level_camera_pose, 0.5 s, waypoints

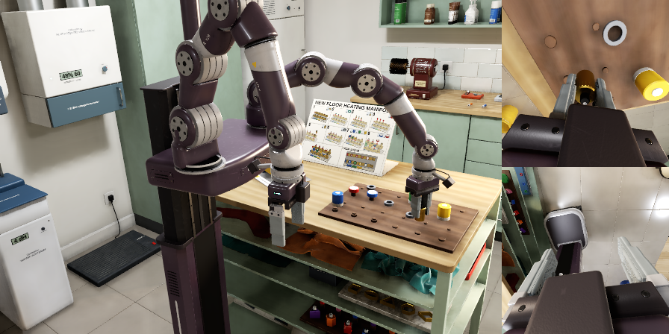R 55 490 854, 0 100 0, -48 0 -88, 94. L 507 688 1263, 1 100 0, 91 -1 41, 29. Base. Camera 759, -2 37 93, 100 6 0
R514623464500600500452500412094 L627672566501600500591499541029 B500500500

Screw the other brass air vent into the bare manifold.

R513622464500600500452500412094 L607662586501600500574499567000 B501500500
